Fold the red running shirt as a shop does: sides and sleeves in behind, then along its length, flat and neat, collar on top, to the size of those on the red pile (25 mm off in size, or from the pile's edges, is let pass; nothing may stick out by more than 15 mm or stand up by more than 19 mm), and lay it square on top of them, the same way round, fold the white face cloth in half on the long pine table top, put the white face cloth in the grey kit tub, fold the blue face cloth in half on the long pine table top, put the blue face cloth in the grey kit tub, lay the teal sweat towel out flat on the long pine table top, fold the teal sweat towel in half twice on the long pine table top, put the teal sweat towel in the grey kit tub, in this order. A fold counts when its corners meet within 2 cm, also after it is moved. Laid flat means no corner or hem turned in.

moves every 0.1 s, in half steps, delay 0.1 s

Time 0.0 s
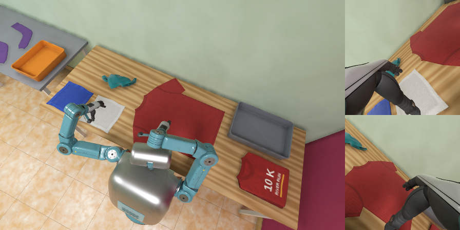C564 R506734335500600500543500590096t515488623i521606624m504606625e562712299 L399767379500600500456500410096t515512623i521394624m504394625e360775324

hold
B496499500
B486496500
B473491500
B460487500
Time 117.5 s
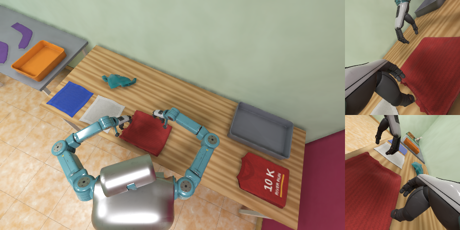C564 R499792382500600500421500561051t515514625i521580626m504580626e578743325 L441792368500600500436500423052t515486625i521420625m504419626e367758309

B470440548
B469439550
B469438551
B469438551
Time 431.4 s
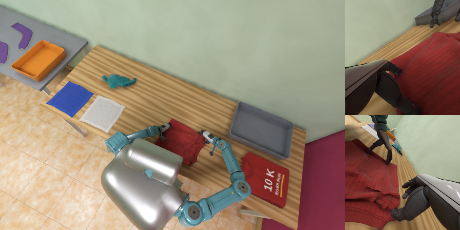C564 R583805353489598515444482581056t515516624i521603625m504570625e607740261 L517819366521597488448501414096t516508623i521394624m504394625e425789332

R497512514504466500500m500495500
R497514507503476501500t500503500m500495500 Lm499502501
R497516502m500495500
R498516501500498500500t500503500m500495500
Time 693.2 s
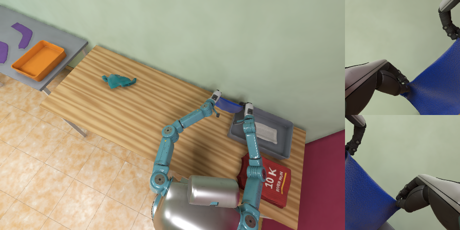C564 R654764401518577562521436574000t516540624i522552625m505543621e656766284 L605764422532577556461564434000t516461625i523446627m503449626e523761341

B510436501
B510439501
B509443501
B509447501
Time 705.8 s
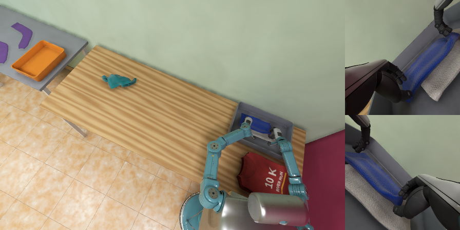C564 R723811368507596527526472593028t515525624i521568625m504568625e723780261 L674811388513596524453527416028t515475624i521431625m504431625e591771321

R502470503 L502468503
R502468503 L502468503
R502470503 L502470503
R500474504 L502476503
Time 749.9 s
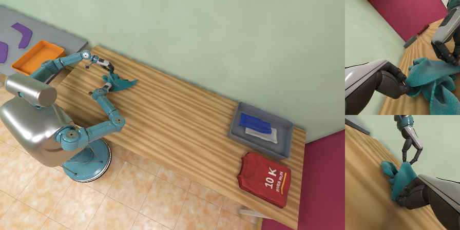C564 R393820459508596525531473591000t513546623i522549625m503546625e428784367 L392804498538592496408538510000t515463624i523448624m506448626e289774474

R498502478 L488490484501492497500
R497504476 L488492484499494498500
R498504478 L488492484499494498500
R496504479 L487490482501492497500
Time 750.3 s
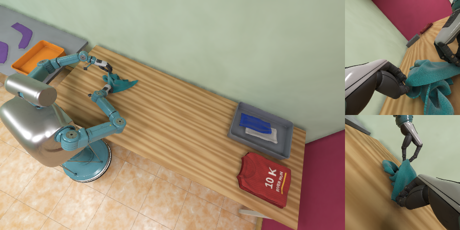C564 R393821455508596526531473591000t513546623i522549625m503546625e430784364 L389802495540592498408540505000t515463624i523448624m505448626e283773474

R496502479 L487490482501492497500
R498502478 L488488484498492497500
R499502479 L489490486499494498500
R500502484 L490494487499494498500
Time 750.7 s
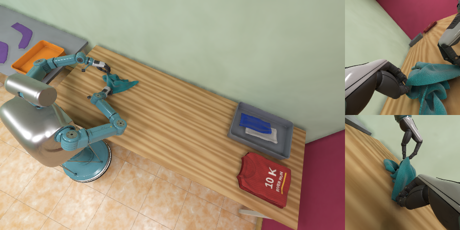C564 R393821450508596526531473591000t514546623i522550625m503546625e431785362 L387800492542591500409542499000t515462624i523448624m505448626e277772474

R498502489 L492496491
R499500494 L497496495499498498500e491492501
R500498496 L499498498
R502494499
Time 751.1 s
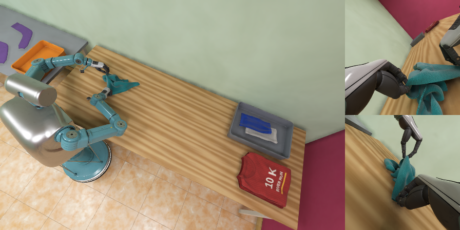C564 R392821448508596526531473591000t514546623i522550625m503546625e432785360 L386799490542591501409542497000t515462624i523448624m505448626e274771474

R500488500
R498484501
R498486501
R501488502
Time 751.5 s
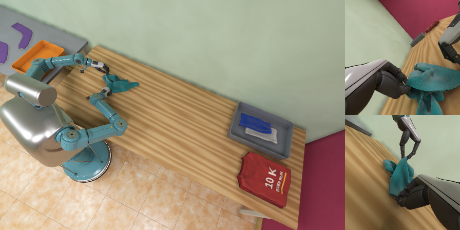C564 R392819448508596525531473591000t513546623i522550625m503546625e432785360 L386799490542591501409542497000t515462624i523448624m505448626e274771474

L500500500
Rt502499501i499499500m501502501
Rt502498501i499500500m501504501
Rt501497500i500501500m500505500
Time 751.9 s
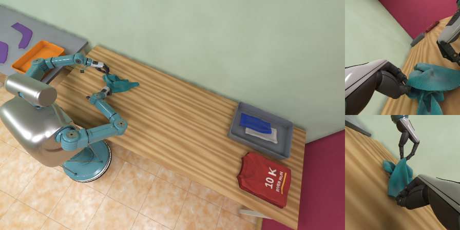C564 R393817448508596525531473591000t514544624i521551626m504547625e432784361 L386799490542591501410542497000t515462624i523448624m505448626e274771474

Rm500503500
Rt500501499i500498499m500501500
Rt500503499i500497499
Rt500497500i500503500m500505500
R499498498500498500500t500485501i500515501m499516501
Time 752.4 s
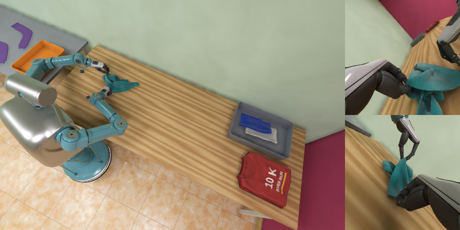C564 R393817448508596525531473591000t514542624i522552626m504550625e432784361 L386799490542591501409542497000t515462624i523448624m505448626e274771474

R501498497499494498500t501478501i502523501m499521502
R502496496497492499500t501479500i500516500m500519500
R501496495498492501500i499512499m501512499
R501494495498492501500i498505499
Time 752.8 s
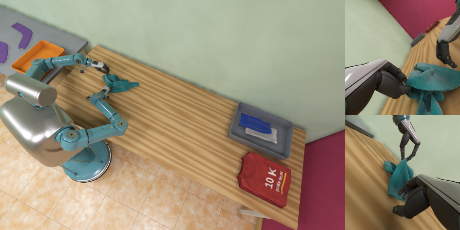C564 R393817448507597525527474593036t515521625i522572626m503572626e433783360 L386799490542591501409542497000t515462624i523448624m505448626e274771474

R501496495497490502500
R502496496496490500500
R502496496497490499500
R501494495497490499500e513482494
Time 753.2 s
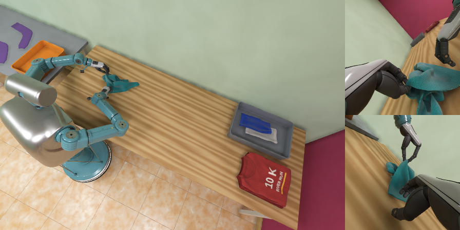C564 R393816447505597523521476595043t515517624i521576626m504576625e435781358 L386799490542591501409542497000t515462624i523448624m505448626e274771474

R501494495497488502500
R501494495497488502500
R501496495498490501500
R501496495498492501500
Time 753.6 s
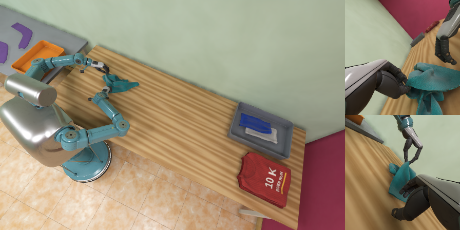C564 R393815445503598521513478597044t515517624i521576626m504576625e438778357 L386799490542591501409542497000t515462624i523448624m505448626e274771474

hold
R500498500498498501500
R500500500
R500500500500498500500
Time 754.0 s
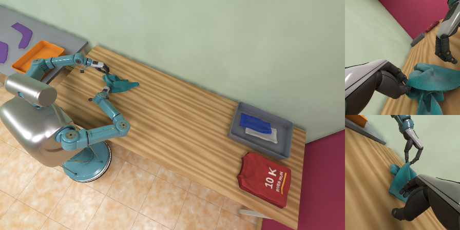C564 R393814445502598521510479597044t515517624i521576626m504576625e439777356 L386799490542591501409542497000t515462624i523448624m505448626e274771474

hold
hold
R500500504499500498500
R499500510497498499500
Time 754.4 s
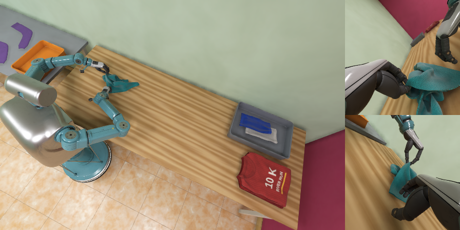C564 R393814445501598521509479597044t515517624i521576626m504576625e439777356 L386799490542591501409542497000t515462624i523448624m505448626e274771474

R495502519496494500500
R494502525491490501500
R494502532488488500500
R491502536488486500500
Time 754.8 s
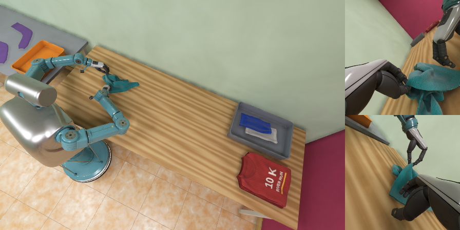C564 R392815448501599517505483598044t515517624i521576626m504576625e438775359 L386799490542591501409542497000t515462624i523448624m505448626e274771474

R492504533488484500500
R494506529488484500500
R496508521488486500500
R497508514491488501500
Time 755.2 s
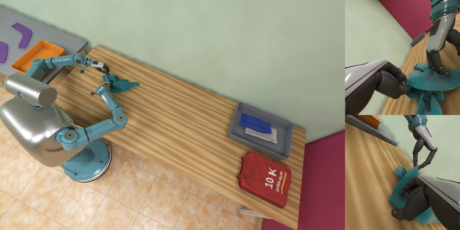C564 R391816455499600507493493600044t515517624i521576626m504576625e435772367 L386799490542591501409542497000t515462624i523448624m505448626e274771474

R498508508
R499510505
R499514503499500498500
R501514502
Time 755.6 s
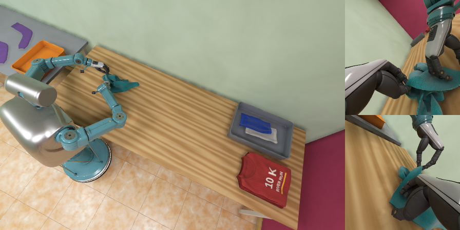C564 R390818457499600504489496599044t515517624i521576626m504576625e433771369 L386799490542591501409542497000t515462624i523448624m505448626e274771474

R501514502500500500500
R500512500
R500508500
R500504500
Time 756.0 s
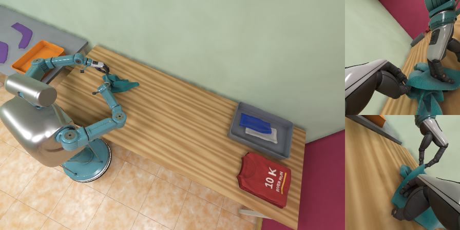C564 R390820457499600504489496599044t515517624i521576626m504576625e432772369 L386799490542591501409542497000t515462624i523448624m505448626e274771474

R500504500
Ri501500500
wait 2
R501502502t500505500i500494500m500495500
R500502504500500500500
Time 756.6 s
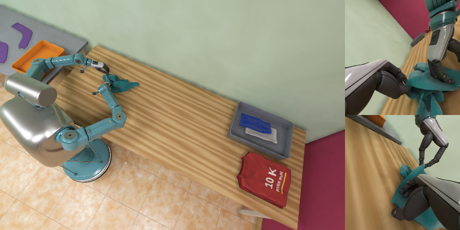C564 R390821457499600504489496599044t515517624i521576626m504576625e432773369 L386799490542591501409542497000t515462624i523448624m505448626e274771474

R500502507i500494500m500495500
R499502505500500500500t500504500i500494500m500495500
R499502505i500494500m500495500
R499502505503500501500t500503500i500494500m500495500
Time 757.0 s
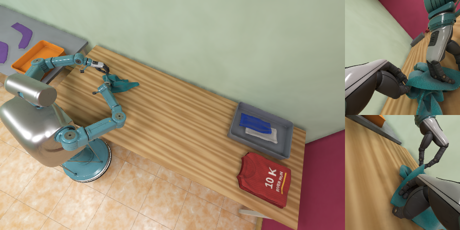C564 R390820458499600504489496599033t515522624i521570626m504570625e432773370 L386799490542591501409542497000t515462624i523448624m505448626e274771474

R499502505t500504500i500493499m500495500
R499502505t500504500i500493499m500495500
R500502507502500499500t500505500i500493500m500495500
R500502507503500501500t500505500m500495500
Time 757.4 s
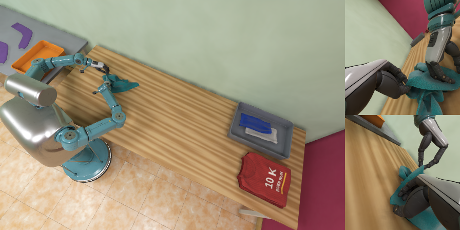C564 R390820460499600506489494599023t515526624i521564625m504564625e431773370 L386799490542591501409542497000t515462624i523448624m505448626e274771474

R500502504503500501500t500505500i500494500m500495500e502498499
R500502504504500500500t500505500i500493499m500495500e502498499
R500502504504500500500t500505500i500493499m500495500
R500504504505500501500t500505500i500493500m500495500
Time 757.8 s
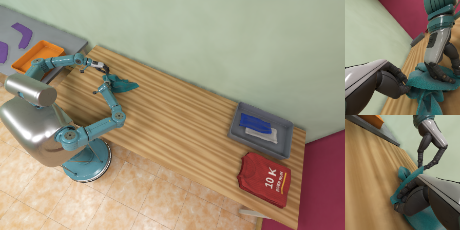C564 R390820461499600509489491599012t515531625i522557626m504558625e431773370 L386799490542591501409542497000t515462624i523448624m505448626e274771474

Rt500506500i499494500m500495500
Rt500506500i499493499m500495500
Rt500507499m500494499
Rt500504499m500494499
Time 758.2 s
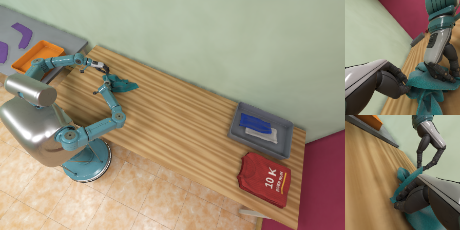C564 R390820462498599511489489599003t515534625i521552626m504553626e431773370 L386799490542591501409542497000t515462624i523448624m505448626e274771474

Rt500509498i500494498m500497499
Rt501521493i499487495m501495497
Rt503531487i498481491m501492495
Rt503534485i496479489m501490494
hold
Ri497478489
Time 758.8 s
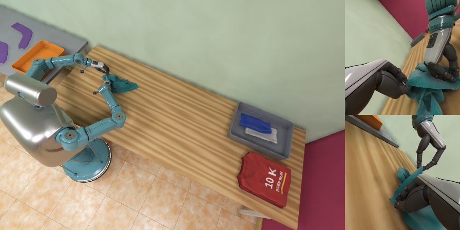C564 R390820462498599511489489599000t515535625i522551626m504550625e431773370 L386799490542591501409542497000t515462624i523448624m505448626e274771474

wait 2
R500502500
R500502500502500499500
R500500500503500501500
R501496497505500501500
R502490499507500500500
R502484499507500500500
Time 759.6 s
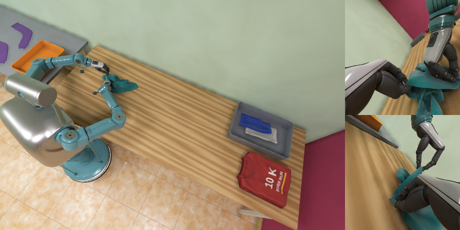C564 R390820462498599513489487599000t515536625i522551626m505550625e432774369 L386799490542591501410542497000t515462624i523448624m505448626e274771474

R503480501507500500500
R502480499510500501500
R504478500513500502500
R508474498513502502500
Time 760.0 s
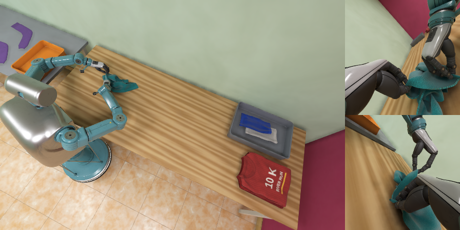C564 R390816462498598519489481598000t515536625i522551626m505550625e433774367 L386799490542591501410542497000t515462624i523448624m505448626e274771474

R512470497515502502500
R512466497517502501500
R519464496517502501500
R521462496517502501500
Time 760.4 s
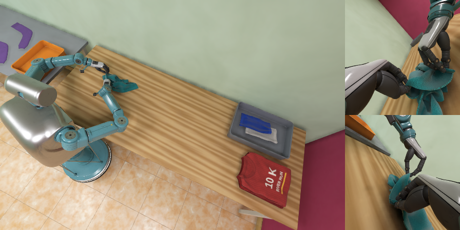C564 R392810462497595530491470595000t515536625i522551626m505550625e436775363 L386799490542591501410542497000t515462624i523448624m505448626e274771474

R521464496514502501500
R517468497512502500500e513490483
R512476497507502500500
R509486499505500501500
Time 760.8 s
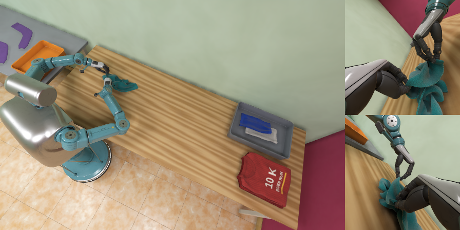C564 R397802461497592540492460591000t515536625i522551626m505550625e439775358 L386799490542591501410542497000t515462624i523448624m505448626e274771474

R503494501
hold
hold
hold
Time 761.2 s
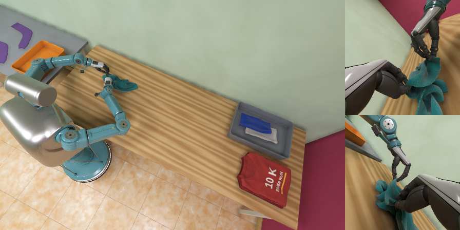C564 R398800461496591542493458590000t515536625i522551626m505550625e439774357 L386799490542591501409542497000t515462624i523448624m505448626e274771474

R502500499500502500500
R502498499 L500498500
R502496499500504500500 L498496501
R503492501502504499500 L498492501502500499500
R503490501502504499500 L498490501501500497500
